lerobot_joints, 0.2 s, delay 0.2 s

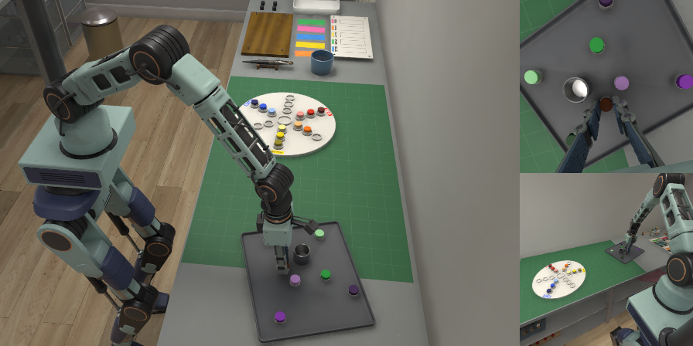R joints 24 51 3 89 0 35 -20, 573 -209 856, 10 0 -99, -3 -100 0, 25. Torso joints 402. Base. Camera 585 -940 1867, -7 72 -69, 99 10 0
{"j1.pos": 24.1, "j2.pos": 50.8, "j3.pos": 2.9, "j4.pos": 88.5, "j5.pos": 0.0, "j6.pos": 35.1, "j7.pos": -20.5, "grip.pos": 18, "t1.pos": 401.8, "forward.pos": 0.0, "left.pos": 0.0, "turn_left.pos": 0.0}

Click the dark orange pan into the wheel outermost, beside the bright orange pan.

{"j1.pos": 24.1, "j2.pos": 49.7, "j3.pos": 2.9, "j4.pos": 88.8, "j5.pos": 0.0, "j6.pos": 35.9, "j7.pos": -20.5, "grip.pos": 11, "t1.pos": 401.8, "forward.pos": 0.0, "left.pos": -0.1, "turn_left.pos": 0.0}
